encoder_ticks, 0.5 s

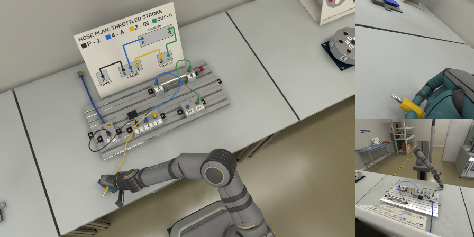R joints 0 57 48 98 -96 17 80, 453 364 866, -14 21 -97, 83 56 0, 1, tips 14 29 90, 15 48 91, 6 37 55. Torso joints 582. Camera 191 247 2048, 32 -21 -92, -44 -89 4
2051,2698,2589,3162,950,2239,2955,1,14,29,90,15,48,91,6,37,55,582

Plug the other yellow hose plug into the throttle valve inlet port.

2114,2518,2569,3254,1042,2353,2785,0,16,42,82,19,33,82,6,38,53,582
